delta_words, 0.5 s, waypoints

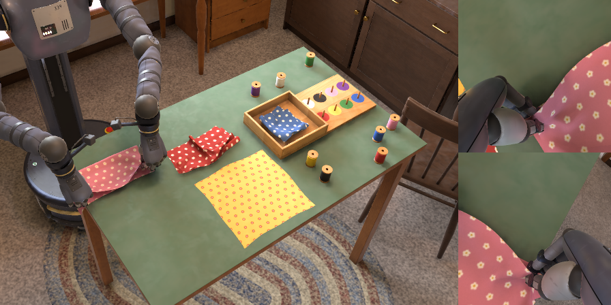R -385 1284 930, -14 92 36, 60 37 -71, 0, tips 15 46 123, 22 52 126, 3 48 125, -13 47 122, -28 49 109. L -219 1284 1063, -28 92 27, -44 -37 82, 0, tips 14 -46 125, 22 -53 126, 5 -51 127, -13 -47 122, -28 -49 110. Base. Camera 1310, 3 75 66, 100 -4 0

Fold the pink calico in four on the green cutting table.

R right 0t504528485i497479490m502493496r500500500l501501500 L right 0t504468484i496523489m500511494l500500500 B500500500
